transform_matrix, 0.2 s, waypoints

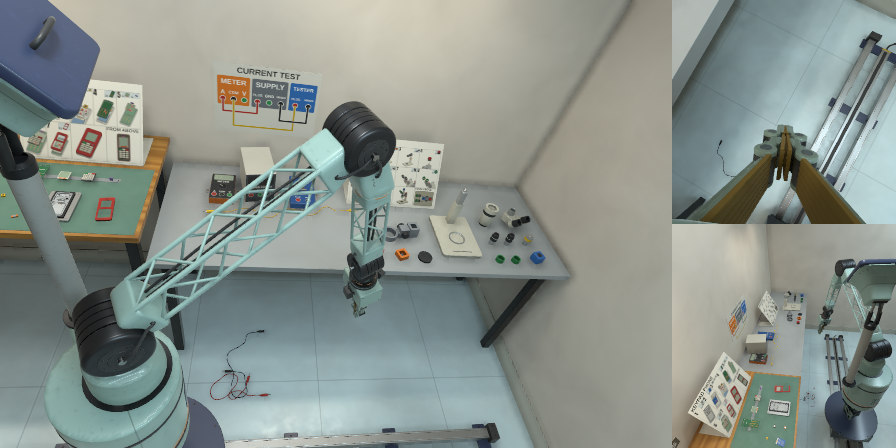R 763 -51 697, 21 3 -98, -15 -99 -6, 0. Base. Camera 19 -576 1940, 51 51 -69, 80 -57 17
matrix: 0.967 -0.150 0.207 0.763 -0.160 -0.987 0.031 -0.051 0.199 -0.064 -0.978 0.697; gripper: 0.000
base: 0.000 0.000 0.000

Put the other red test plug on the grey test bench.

matrix: 0.967 -0.150 0.208 0.763 -0.160 -0.987 0.032 -0.051 0.200 -0.064 -0.978 0.680
